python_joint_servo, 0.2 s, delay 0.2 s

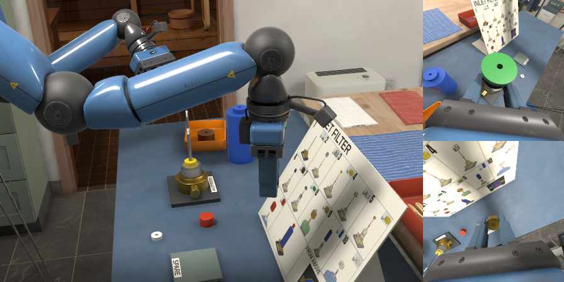R joints 4 40 68 0 -109 -170, 653 -260 237, 0 0 -100, -25 -97 0, 27. L joints 21 -1 115 49 -92 118, 499 197 240, 48 -62 -62, -79 -61 0, 45. Torso joints 845. Base. Camera 527 -1035 695, 4 90 -43, 100 -7 -5
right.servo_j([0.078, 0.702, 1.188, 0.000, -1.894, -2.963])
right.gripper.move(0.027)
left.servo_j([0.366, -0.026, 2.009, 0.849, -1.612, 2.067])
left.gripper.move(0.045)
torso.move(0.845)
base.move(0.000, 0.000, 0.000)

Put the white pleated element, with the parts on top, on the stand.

right.servo_j([0.078, 0.701, 1.191, 0.001, -1.896, -2.963])
right.gripper.move(0.019)
left.servo_j([0.222, -0.014, 2.013, 0.786, -1.511, 2.181])
left.gripper.move(0.039)
